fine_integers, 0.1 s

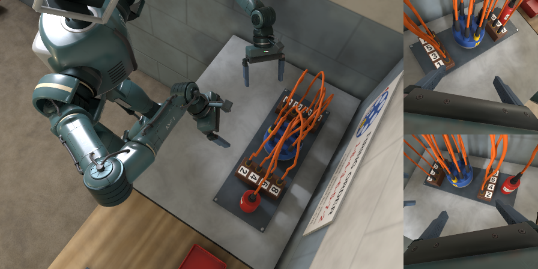R 481 -129 218, 58 9 -81, 16 -99 1, 110. L 576 103 166, 24 -53 -81, -91 -41 0, 110. Base. Camera 481 -600 1139, -6 42 -90, 98 21 3
48108,-12878,21834,-29390,-2384,-9499,11000,57554,10339,16584,22756,-14650,7333,10981,0,0,0

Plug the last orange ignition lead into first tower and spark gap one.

done
